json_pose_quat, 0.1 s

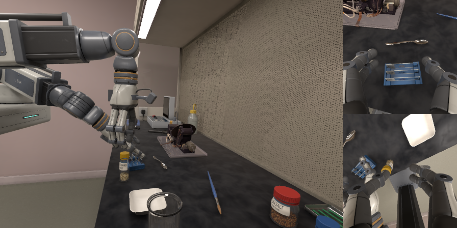R 556 -138 137, 0 1 -100, -28 -96 -1, 38, tips 0 -28 146, 12 27 146, -12 27 146. L 578 18 60, 70 30 -65, 31 -94 -10, 88, tips 0 53 146, 12 -52 147, -12 -52 147. Camera 627 -588 268, 11 99 -12, 99 -10 5
{"right": {"position": [0.556, -0.138, 0.137], "rotation": [0.003, -0.990, 0.140, -0.001], "gripper": 0.038, "thumb": [0.000, -0.028, 0.146], "index": [0.012, 0.027, 0.146], "middle": [-0.012, 0.027, 0.146]}, "left": {"position": [0.578, 0.018, 0.060], "rotation": [0.114, -0.899, -0.123, -0.406], "gripper": 0.088, "thumb": [0.000, 0.053, 0.146], "index": [0.012, -0.052, 0.147], "middle": [-0.012, -0.052, 0.147]}}

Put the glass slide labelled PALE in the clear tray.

{"right": {"thumb": [0.000, -0.028, 0.145]}, "left": {"position": [0.577, 0.018, 0.056]}}
